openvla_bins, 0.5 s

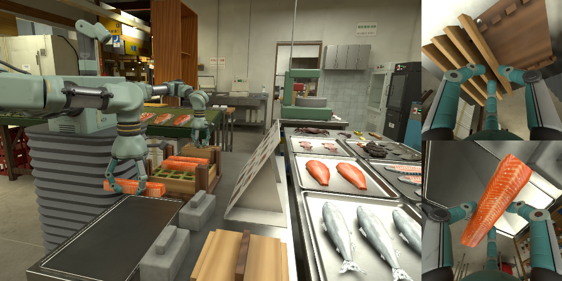R -217 128 704, -2 97 23, -25 22 -94, 53, tips 0 -37 147, 29 17 146, -29 17 146. L -61 21 1358, -1 97 24, -24 23 -94, 26, tips 0 21 147, 18 -11 147, -18 -11 147. Base. Camera 427, 1 -97 -24

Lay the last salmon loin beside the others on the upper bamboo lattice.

161 92 209 128 128 128 68 128 128 128 128 128 128 128 128 128 128 128 129 128 128 128 46 128 128 128 128 128 128 128 128 128 128 128 128
